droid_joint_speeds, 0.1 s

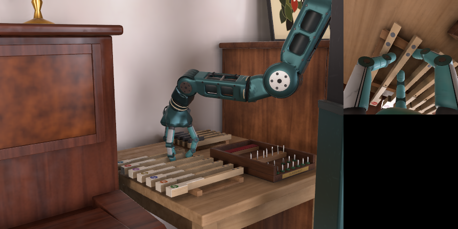R joints -59 17 78 -19 -59 -149, 345 377 33, 0 0 -100, -84 -54 0, 43, tips 0 -20 153, 30 17 153, -30 17 153. Torso joints 761. Base. Camera -845 481 371, 98 -7 -17, -8 -100 -2

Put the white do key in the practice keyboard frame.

[0.00, 0.00, 0.00, 0.00, 0.00, 0.00, 0.73, 0.000, 0.024, 0.005, -0.024, -0.014, 0.000, 0.024, -0.014, 0.000, 0.000, 0.000, 0.000, 0.00]
